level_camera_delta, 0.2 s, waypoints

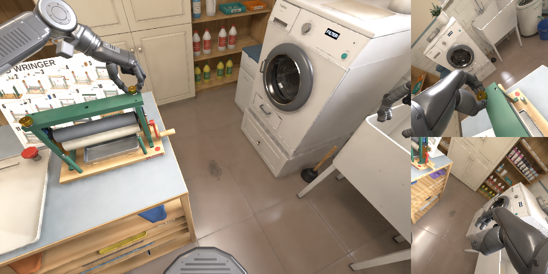R 397 276 264, 0 100 0, -34 0 94, 33, tips 15 23 125, 24 70 126, 6 71 126, -10 40 66, -21 39 60. L -229 345 481, 1 100 0, -95 1 -32, 18, tips 16 -31 124, 25 -65 125, 6 -64 125, -10 -42 56, -22 -42 51. Base. Head 0 50. Camera 1438, 0 77 64, 100 0 0

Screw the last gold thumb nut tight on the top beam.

R501500500501499499501t500499500m501500500r500500500l500501499 L503500499500538500485t502473489i497513495m500512495r500500500l500500500 B500500499 E501497
